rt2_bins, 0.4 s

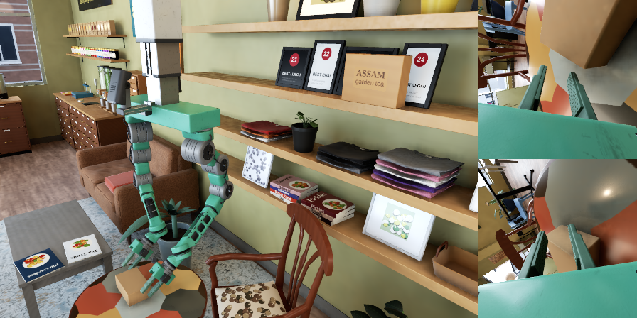R 294 -7 759, 78 -10 -61, -60 10 -79, 38. L 333 222 760, 77 -16 -61, -61 10 -79, 38. Base. Camera 947 1346 1845, -70 -63 -34, -67 74 0

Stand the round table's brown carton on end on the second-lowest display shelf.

0 135 144 120 128 128 128 163 128 112 120 128 128 128 162 128 128 128
